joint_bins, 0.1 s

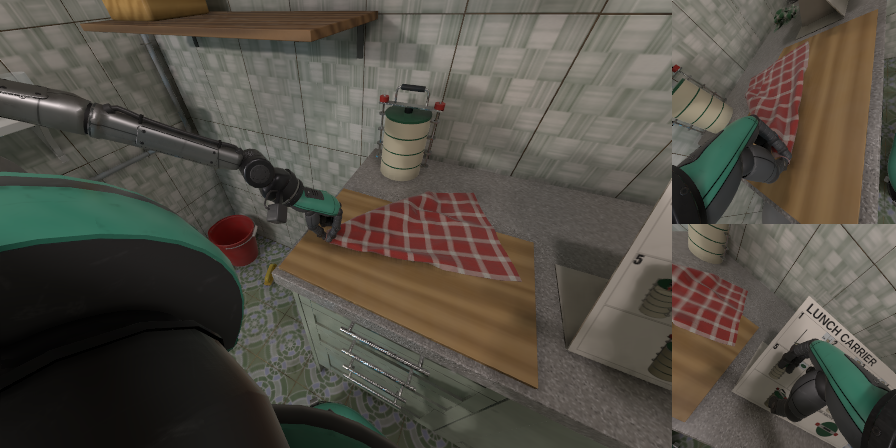R joints 104 71 -87 130 -108 73 -128, 440 -188 1101, 0 0 -100, 98 18 0, 45, tips 15 17 124, 24 76 125, 6 77 125, -10 40 66, -22 39 60. L joints 13 113 -36 131 105 -19 -15, 362 307 952, -1 -2 -100, -82 58 -1, 0, tips 8 -45 121, 17 -51 124, 7 -46 62, -11 -43 55, -22 -42 51. Torso joints 304. Base. Head 38 42. Camera 95 52 1363, 54 46 -71, 61 -79 -4

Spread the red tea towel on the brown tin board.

128 128 128 128 128 128 128 117 128 128 128 128 128 128 128 128 128 128 128 128 128 128 128 123 124 136 127 122 124 133 0 128 128 128 128 128 128 128 128 128 128 128 128 128 128 128 128 128 130 130 128 128
